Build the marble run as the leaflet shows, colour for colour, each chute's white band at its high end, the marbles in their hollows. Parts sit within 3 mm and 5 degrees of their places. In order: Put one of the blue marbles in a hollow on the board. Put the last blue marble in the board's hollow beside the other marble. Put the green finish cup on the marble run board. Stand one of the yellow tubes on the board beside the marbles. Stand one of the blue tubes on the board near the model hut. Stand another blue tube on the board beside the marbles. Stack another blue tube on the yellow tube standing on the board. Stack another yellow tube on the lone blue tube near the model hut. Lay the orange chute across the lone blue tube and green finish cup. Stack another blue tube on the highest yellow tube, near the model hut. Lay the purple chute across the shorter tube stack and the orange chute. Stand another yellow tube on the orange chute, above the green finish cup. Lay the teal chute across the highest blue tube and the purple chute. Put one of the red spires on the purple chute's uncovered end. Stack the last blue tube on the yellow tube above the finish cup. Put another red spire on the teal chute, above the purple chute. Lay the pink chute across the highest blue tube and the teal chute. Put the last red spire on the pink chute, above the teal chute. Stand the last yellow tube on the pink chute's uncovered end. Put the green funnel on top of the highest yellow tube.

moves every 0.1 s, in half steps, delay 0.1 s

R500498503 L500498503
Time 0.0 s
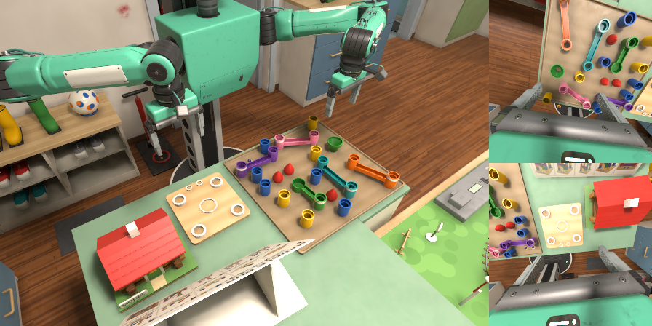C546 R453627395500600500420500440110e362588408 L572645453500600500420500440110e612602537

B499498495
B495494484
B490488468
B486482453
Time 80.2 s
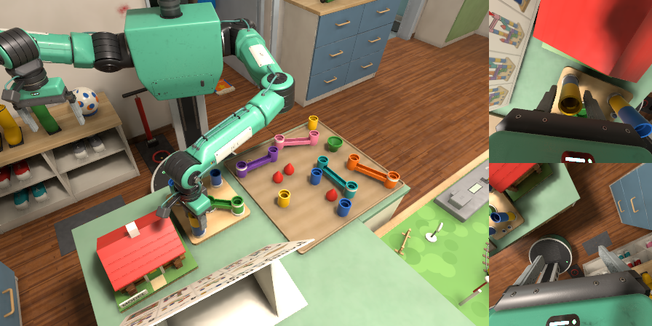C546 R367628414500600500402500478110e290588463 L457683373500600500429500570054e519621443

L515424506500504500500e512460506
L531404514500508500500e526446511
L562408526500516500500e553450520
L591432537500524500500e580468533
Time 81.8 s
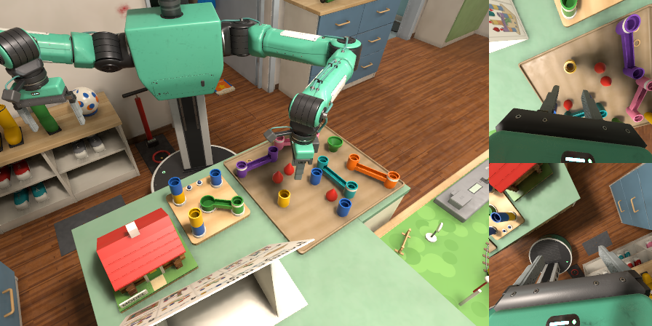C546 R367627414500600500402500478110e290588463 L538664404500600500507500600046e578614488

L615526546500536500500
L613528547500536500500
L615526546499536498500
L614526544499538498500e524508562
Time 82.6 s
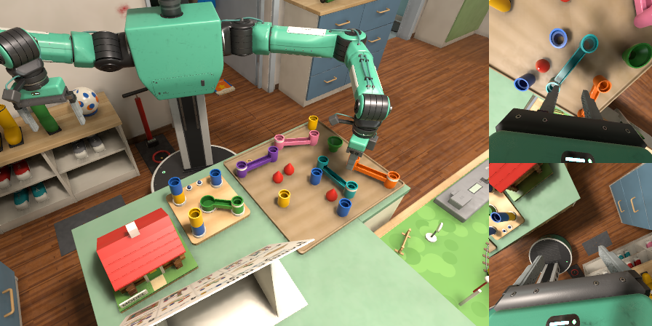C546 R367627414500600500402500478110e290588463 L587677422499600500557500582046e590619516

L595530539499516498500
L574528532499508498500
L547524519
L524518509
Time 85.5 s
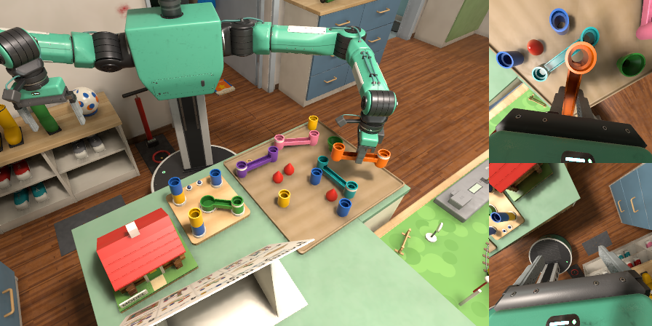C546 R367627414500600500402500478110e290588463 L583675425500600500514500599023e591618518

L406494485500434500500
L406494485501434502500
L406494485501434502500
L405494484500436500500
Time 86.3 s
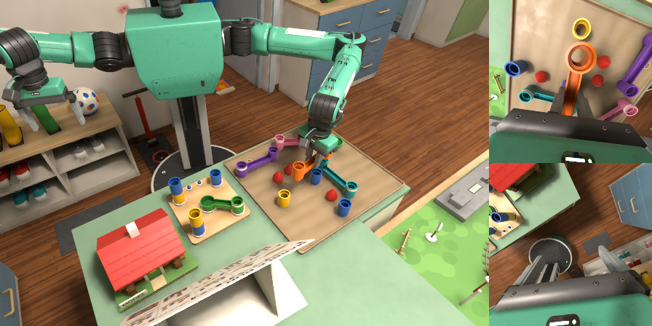C546 R367627414500600500402500478110e290588463 L543674418501600500427500568023e585617501

L405496484498434501500
L406496485498436501500
L406494485500436500500e466494438
L406494485500434500500e460490437
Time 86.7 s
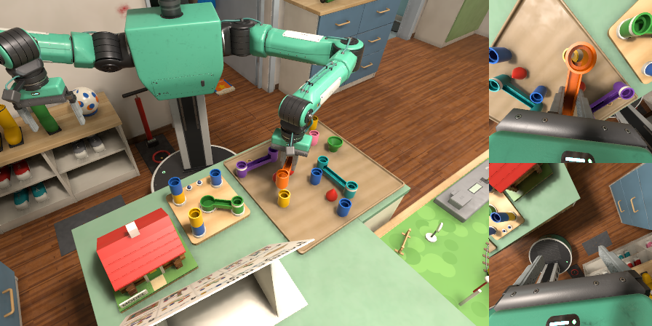C546 R367627414500600500402500478110e290588463 L523673414500600500404500527023e579617489

L405494484498434501500e456490435
L408496484500434500500
L408490484498434501500
L402498486500436500500
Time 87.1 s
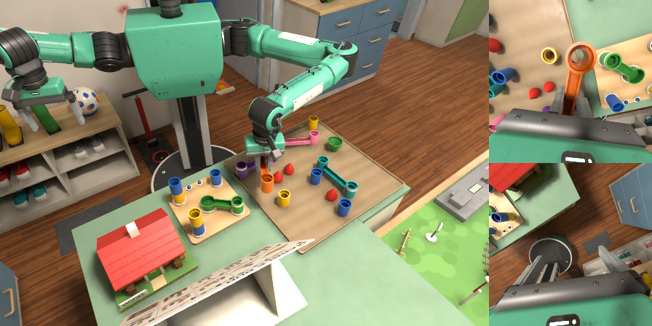C546 R367627414500600500402500478110e290588463 L503672411500600500402500478023e570615476

L395498484500440500500
L400502483500456500500e435496437
L412506486498472501500e440496447
L441510492
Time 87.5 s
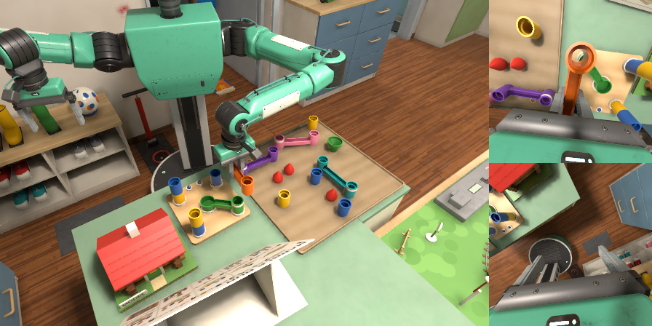C546 R367628414500600500402500478110e290588463 L484673407501600501414501449023e560615465

L468514497498496501500
L490508500
L498502501
hold
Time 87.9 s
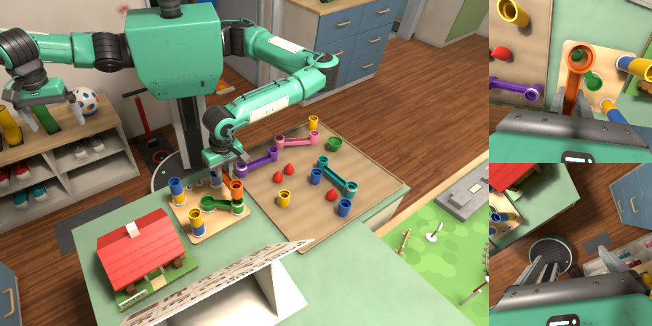C546 R367627414500600500402500478110e290588463 L477675406500600500416500446023e554615461

hold
L502506506
L505516506500502500500
L504520505
L501518502
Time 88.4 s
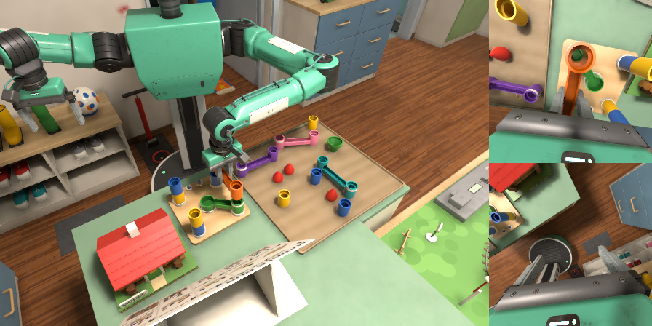C546 R367627414500600500402500478110e290588463 L478677407500600500416500447023e554616461

L501512502
L501506502
hold
hold
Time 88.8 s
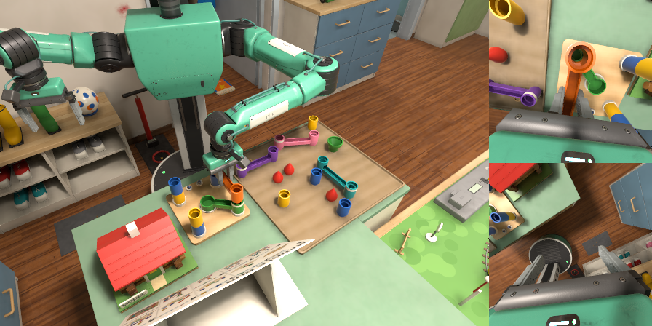C546 R367627414500600500402500478110e290588463 L478680407500600500415500447023e554618461

hold
L502502503
L502508503
L502512503
L501514502
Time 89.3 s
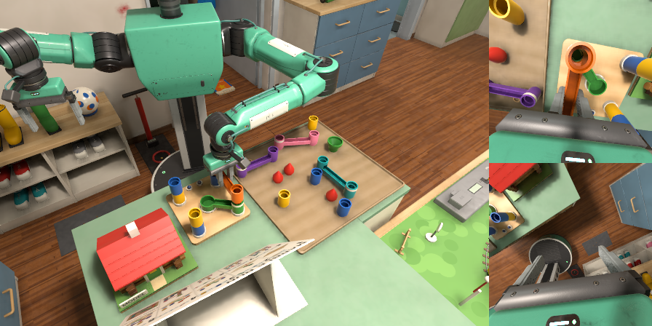C546 R367627414500600500402500478110e290588463 L478682407500600500415500447023e554619461

L501514502
L501510502
hold
hold
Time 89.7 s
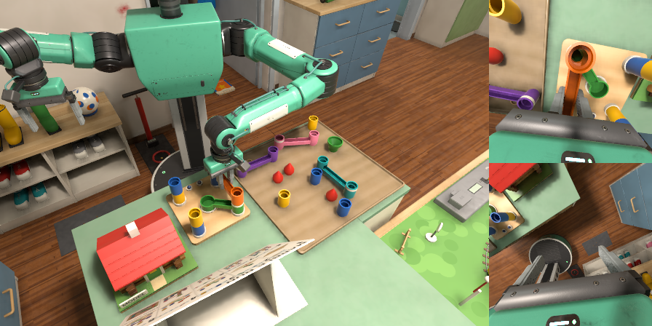C546 R367627414500600500402500478110e290588463 L478684407500600500415500447023e554620461

hold
L502504503500500500519
hold
hold
hold
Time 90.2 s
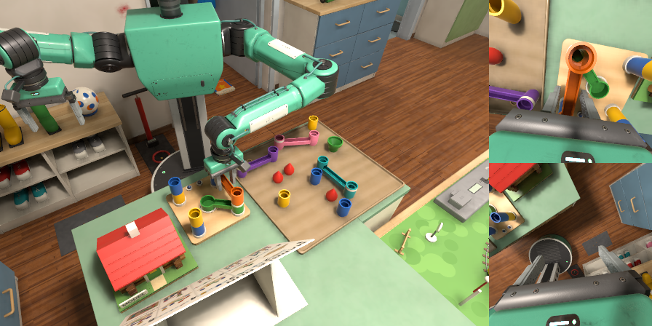C546 R367628414500600500402500478110e290588463 L478685407500600500415500447042e554621461

hold
hold
L500478503
L504456502
L519432498e509464508
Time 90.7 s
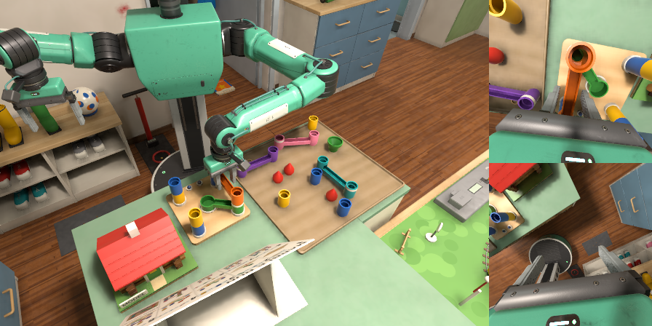C546 R367628414500600500402500478110e290588463 L478680407500600500415500447042e554619461

L539422495
L567432489
L590456487
L604478484
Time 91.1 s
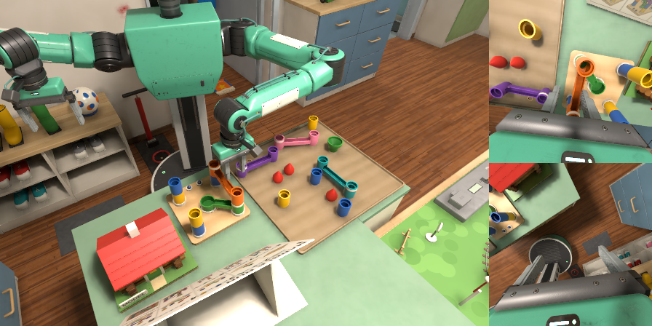C546 R367627414500600500402500478110e290588463 L491667404500600500415500447042e561613467

L608492484500502500505e540500540
L610502482e536502538
L610504482500502500505e532504536
L608510484e528508534
